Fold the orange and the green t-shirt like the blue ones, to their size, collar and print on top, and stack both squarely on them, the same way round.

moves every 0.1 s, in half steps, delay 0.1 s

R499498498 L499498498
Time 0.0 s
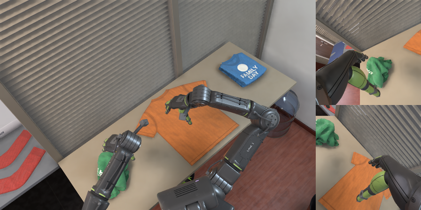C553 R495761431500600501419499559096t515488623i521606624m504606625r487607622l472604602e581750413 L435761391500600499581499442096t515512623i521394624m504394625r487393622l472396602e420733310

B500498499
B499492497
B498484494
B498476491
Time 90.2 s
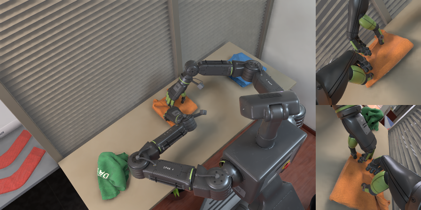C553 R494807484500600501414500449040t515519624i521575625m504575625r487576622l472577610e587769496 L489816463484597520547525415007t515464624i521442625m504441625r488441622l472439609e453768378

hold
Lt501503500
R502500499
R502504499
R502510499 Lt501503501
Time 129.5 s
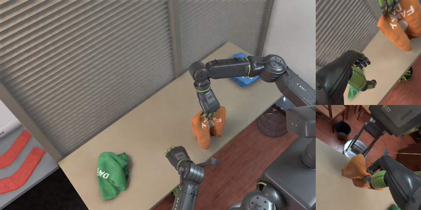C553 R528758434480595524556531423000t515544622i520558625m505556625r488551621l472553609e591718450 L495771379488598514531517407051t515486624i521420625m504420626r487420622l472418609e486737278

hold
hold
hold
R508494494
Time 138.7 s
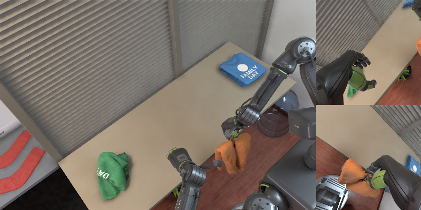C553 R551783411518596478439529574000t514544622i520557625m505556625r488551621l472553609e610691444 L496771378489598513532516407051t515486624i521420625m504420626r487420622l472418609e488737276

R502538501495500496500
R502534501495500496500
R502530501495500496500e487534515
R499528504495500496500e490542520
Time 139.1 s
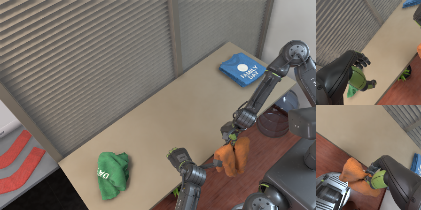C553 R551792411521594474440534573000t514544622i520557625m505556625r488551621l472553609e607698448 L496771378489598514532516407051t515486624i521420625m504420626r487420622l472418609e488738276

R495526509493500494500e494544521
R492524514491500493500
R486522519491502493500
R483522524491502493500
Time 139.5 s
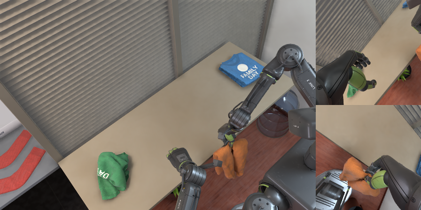C553 R549798413525592469442540571000t514544622i520557625m505556625r488551621l472553609e605707452 L496771378489598513531516407051t515486624i521420625m504420626r487420622l472418609e488738276

R480522527491500493500
R477520529491500493500
R477518531491500493500
R477516531491500493500
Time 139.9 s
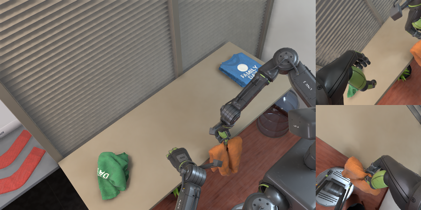C553 R544802419530588463445548568000t514544622i520557625m505556625r488551621l472553609e604714455 L496771378489598514532516407051t515486624i521420625m504420626r487420622l472418609e488738276

R477516531491500493500
R477514529493500494500
R480512527495500496500
R480510526495500496500
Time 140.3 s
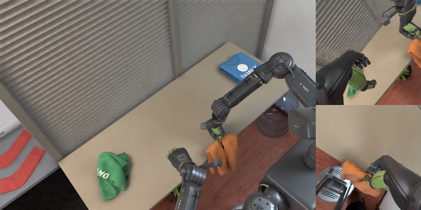C553 R539806426535583457447555565000t514544622i520557625m505556625r488551621l472553609e602721456 L496771378489598513532516407051t515486624i521420625m504420626r487420622l472418609e488738276

R480510526497500497500e483520495
R480510527497500497500e481516493
R480510527497500497500
R480510527497500497500
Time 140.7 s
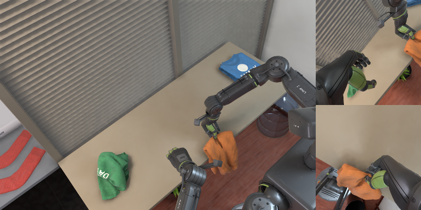C553 R535809431537581454449559563000t514544622i520557625m505556625r488551621l472553609e599725455 L496771378489598514531517407051t515486624i521420625m504420626r487420622l472418609e488737276

R478508527497500497500
R477508529496500499500
R479508529495500496500
R477506529
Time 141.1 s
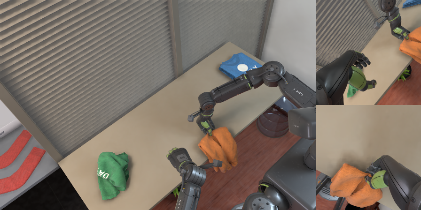C553 R529811438539578452450562561000t514544622i520557625m505556625r488551621l472553609e596730454 L496771378489598513532516407051t515486624i521420625m504420626r487420622l472418609e488737276

R477506529497500497500
R480504527497500497500
R483502524497500497500
R486500521
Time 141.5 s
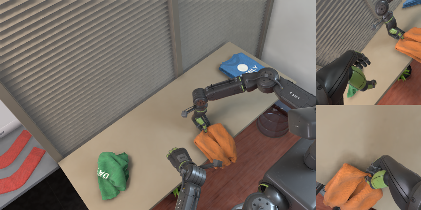C553 R524812444542575449452566559000t514544622i520557625m505556625r488551621l472553609e591736451 L496771378489598513531516407051t515486624i521420625m504420626r487420622l472418609e488737276

R489500516498500499500
R495500511
R496498505
hold
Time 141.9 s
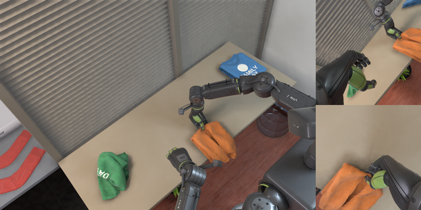C553 R522813447542574448453567558000t514544622i520557625m505556625r488551621l472553609e587740448 L496771378489598513532516407051t515486624i521420625m504420626r487420622l472418609e488737276

hold
hold
R504498501
hold
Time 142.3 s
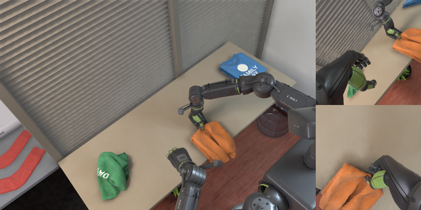C553 R522813447542574448453567558000t514544622i520557625m505556625r488551621l472553609e587740447 L496771378489598514531516407051t515486624i521420625m504420626r487420622l472418609e488737276

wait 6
R501498502
R498498506503500503500
R493498510507500506500
R489498516509500507500
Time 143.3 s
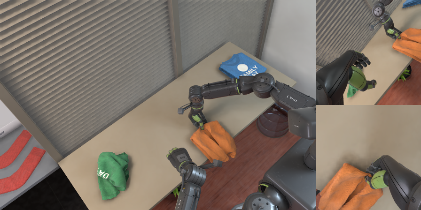C553 R521813448542575449452566558000t514544622i520557625m505556625r488551621l472553609e587740447 L496771378489598513532516407051t515486624i521420625m504420626r487420622l472418609e488737276

R487498517510500509500
R487500517512500510500e497492497
R488500520512500510500e497492497
R486498519512500510500e497496497
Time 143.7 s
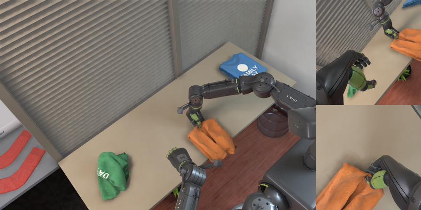C553 R518813451538580454449560562000t514544622i520557625m505556625r488551621l472553609e586739447 L496771378489598514532516407051t515486624i521420625m504420626r487420622l472418609e488737276

R486500519512500510500e497498495
R489500518510500509500
R492500512506500508500
R496498507505500505500
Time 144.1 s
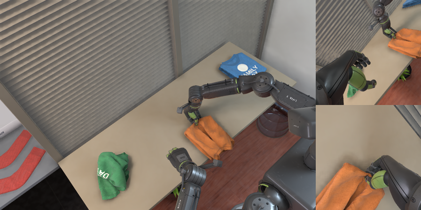C553 R515814456532586461446551567000t514544622i520557625m505556625r488551621l472553609e586738447 L496771378489598514531516407051t515486624i521420625m504420626r487420622l472418609e488737276

hold
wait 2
Rt504520491i500484494m500493497
Rt503511496i501489496m500496498r500502500l500502500
Rt501496501i501498499m500501500r500507500l500507500
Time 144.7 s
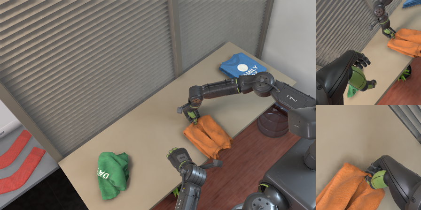C553 R513814457530588464444547568000t514544622i520557626m504556625r488551621l472553609e586738447 L496771378489598514532516407051t515486624i521420625m504420626r487420622l472418609e488737276

R504496501t500491502i500502500m500503500r500508500l500508500
R501494502t500487502i500506500m500507500r500508500l500508500
R501494502t500488502i500506500r500506500l500506500
R502494501502500501500t500492500i500506500m500506500r500507500l500507500
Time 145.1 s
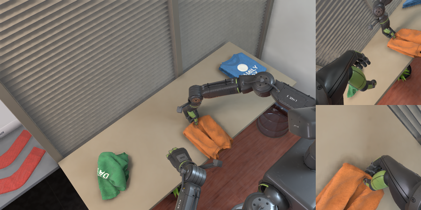C553 R513813458530588464444547568013t515533624i521561625m504561625r488560621l472562609e586738447 L496771378489598514532516407051t515486624i521420625m504420626r487420622l472418609e488737276

R502494501503500503500
R499492502505500505500t500496500i500505500m500505500r500506500l500506500
R498492506505500505500
R500490506507502506500t500496500i500504500m500504500r500504500l500504500
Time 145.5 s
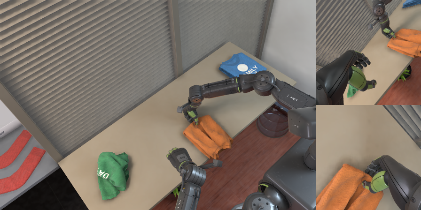C553 R512813458528590466443544569025t515526624i521567625m504567625r488568621l472569609e587737447 L496771378489598514532516407051t515486624i521420625m504420626r487420622l472418609e488737276

R500488506509500507500
R499482504510500509500
R499472502512500510500
R501462502513500512500
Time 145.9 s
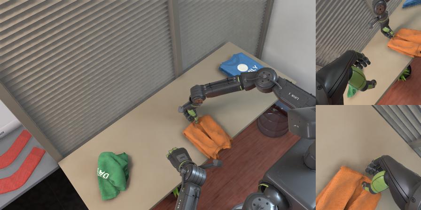C553 R511810460523593472441536572031t515523624i521570625m504570625r488571621l472572609e588734449 L496771378489598513531516407051t515486624i521420625m504420626r487420622l472418609e488737276

R501454502513500512500e520472512
R501454502512500510500
R499458502510500509500
R499470502507500506500
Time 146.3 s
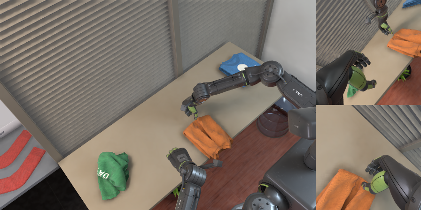C553 R511801461515597481439524575031t515523624i521570625m504570625r488571621l472572609e592727451 L496771378489598513532516407051t515486624i521420625m504420626r487420622l472418609e488738276

R502486501503500503500
hold
hold
hold
hold
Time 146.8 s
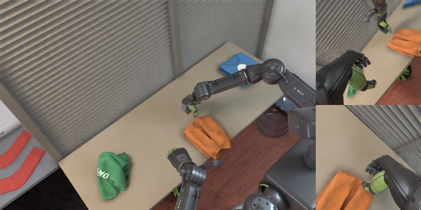C553 R510798461513598484438521576031t515523624i521570625m504570625r488571621l472572609e594724451 L496771378489598513532516407051t515486624i521420625m504420626r487420622l472418609e488738276

R504498499
hold
R504498499
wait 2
R504498499500498500500t500501500
R505496495499494502500i500499500r500499500l500499500
R507496491499486504500t501505500i500497500m500499500
R509494490501480504500t500502500i500498500m500498500r500498500l500498500
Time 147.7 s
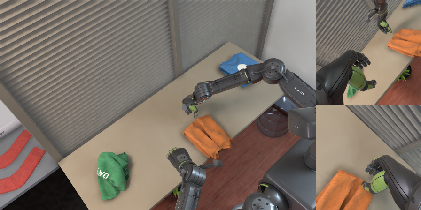C553 R511798461513598484437521574031t515524624i521570625m504570625r488571621l472572609e594724452 L496771378489598514532516407051t515486624i521420625m504420626r487420622l472418609e488738276

R513494489501474504500t500504500i500498500
R512492487500470506500t500501500m500497500r500497500l500498500
R513494485500470508500t500503500i500497500m500499500r500498500
R513496483500468508500t500501500i500498500m500498500r500498500l500498500
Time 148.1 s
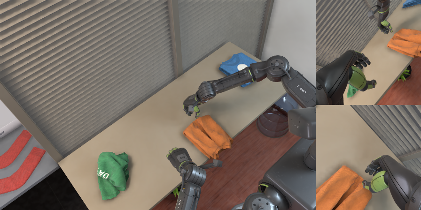C553 R512798459513598486425518564025t515528624i521567625m504568625r488569621l472570609e599724455 L496771378489598514532516407051t515486624i521420625m504420626r487420622l472418609e488738276

R515496485500468506500t500503500i500498500m500499500e523500513
R515496485500468506500t500501500m500497500r500498500l500497500
R515496485500468508500t500503500i500497500m500499500
R515498485500468508500t500501500i500498500m500497500r500497500l500498500
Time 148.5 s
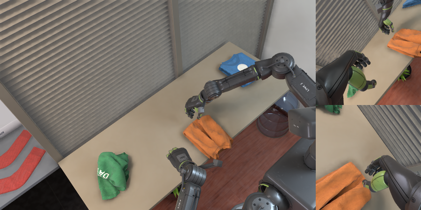C553 R514797456510599490411514544020t515530624i521565625m504566625r488566621l472568609e605724458 L496771378489598514531516407051t515486624i521420625m504420626r487420622l472418609e488737276

R513496485500468506500t500503499i500498499m500499500
R515498485500468506500t500501500i500499500m500497500r500498500l500498500
R515498485500468506500t500503500i500498500m499500500
R515498485500468506500t500500501m500498500r500498500l500498500
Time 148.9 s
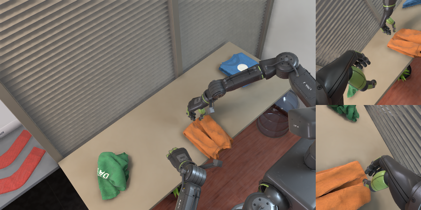C553 R517797452507599493402508518015t515533624i521562625m504563625r488563621l472565609e610727461 L496771378489598514532516407051t515486624i521420625m504420626r487420622l472418609e488738276

R513498483501468504500t500503499
R515500484501470504500t499500500i500499500m500498500l501498500
R516502482501470504500t500503499i500498500e509512505
R516504482501468504500t500498500i500501500m499500500r500499500
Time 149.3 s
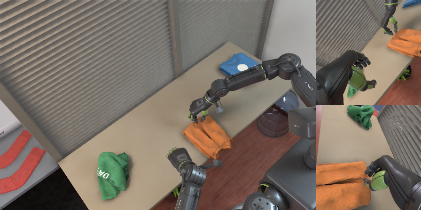C553 R519797449505600495400505495011t515535624i521560625m504561625r488561621l472563609e614731463 L496771378489598514531516407051t515486624i521420625m504420626r487420622l472418609e488738276

R515504484501468502500t500503500i500498500m500499500
R517506484501470502500t500500501i500499500m500498500r500498500l500499500
R515506484501470504500t500503499i500498499m500499499
R515506484501468504500t500500501i500499500m500498500r500498500l500498500
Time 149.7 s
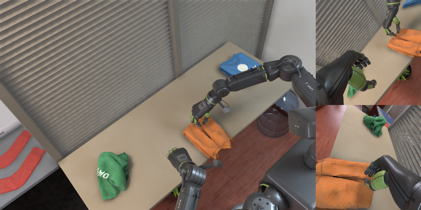C553 R522799445503600497404503472008t515536624i521559625m504560625r488560621l473562609e616735464 L496771378489598514532516407051t515486624i521420625m504420626r487420622l472418609e488737276

R514506487501468502500t500503499i500499500m500499500
R513508489501470502500t500500501i500499501m500498501r500499500
R509510490501472504500t500504499i500498500m500499500
R509510492501474502500t500498500i500501500
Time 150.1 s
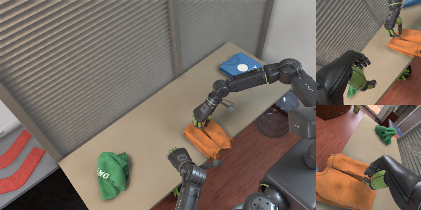C553 R524800443502600499412501452005t515537624i521558625m504558625r488558621l473560609e617740464 L496771378489598514532516407051t515486624i521420625m504420626r487420622l472418609e488737276

R508512494501484502500t500499500i501500500m500499500
R508516494i501500500
R507520496500500500500i500499500e496506499
R507522496e494504498
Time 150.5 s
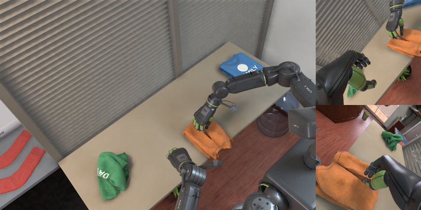C553 R525804441500600500420500440005t515537624i522557625m504557625r488558621l473560609e616744464 L496771378489598514532516407051t515486624i521420625m504420626r487420622l472418609e488737276

R505524497
R505528495
R505526497
R502520499
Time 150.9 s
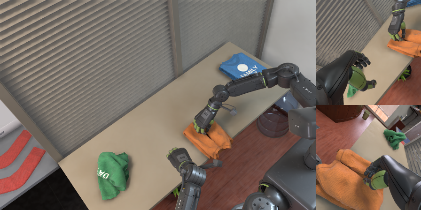C553 R526810440500600500420500440005t515537624i521557625m504557625r488558621l473560609e616746464 L496771378489598514532516407051t515486624i521420625m504420626r487420622l472418609e488737276

R502512499
R502508499
hold
hold
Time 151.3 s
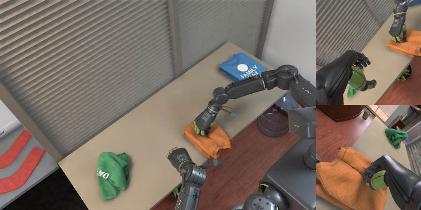C553 R526813440500600500420500440005t515537624i521556625m504557625r488558621l473560609e616748463 L496771378489598514532516407051t515486624i521420625m504420626r487420622l472418609e488737276

hold
R508498494t500499500i500502500m500502500r500501500l500501500
R512498489t500496500i500505500m500504500r500503500l500503500
R515500485t500495500i500505500
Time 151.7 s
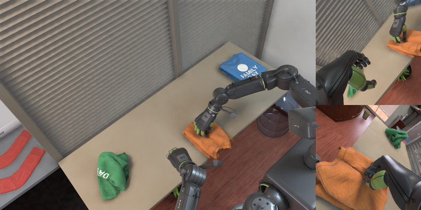C553 R526813439500600500420500440005t515537624i521557625m504557625r488558621l473560609e616748463 L496771378489598514532516407051t515486624i521420625m504420626r487420622l472418609e488737276

R516500480t500493500i500507500m500505500r500504500l500504500
R518498480i500506500
R518498480t500493500i500507500m500505500r500505500l500504500
R516498482t501494501i500503501m500505501
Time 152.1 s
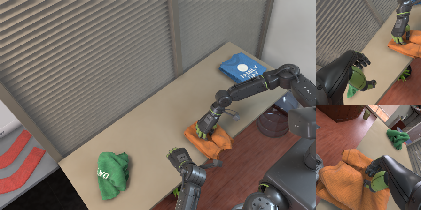C553 R529814436500600500420500440017t514530624i521564625m504562625r488562621l473565609e618748464 L496771378489598513531516407051t515486624i521420625m504420626r487420622l472418609e488737276

R515498484t501492501i500503501m501507501r500505500l500505500e506494502
R515498485i500501500m501507500e508492502
R515498484t501492500i500504500m501508500r500505500l500506500e508494502
R517500484m500507500e508498502
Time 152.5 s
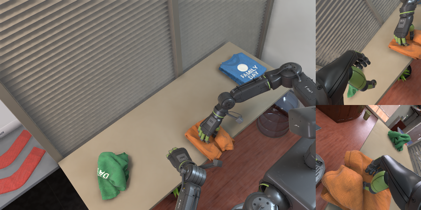C553 R531813432500600500420500440030t515523625i521568626m504569626r488568621l473570609e620746464 L496771378489598514531517407051t515486624i521420625m504420626r487420622l472418609e488737276

R515498485t501493500i500506500m500508500r500506500l500506500e508496502
R515498485m499503500e506498502
R512498487t501493500i500506500m499504500r500506500l500505500e506498502
R511500491t501495499m500501500e504498501
